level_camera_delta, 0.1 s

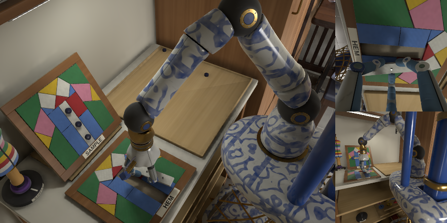R -71 788 482, 0 100 1, -52 0 85, 33, tips 0 -24 146, 19 9 144, -23 15 146. Base. Camera 845, -1 73 68, 100 1 0

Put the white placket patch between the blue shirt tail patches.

R484511479499509501485t500504499i497500499m507494497 B500500500
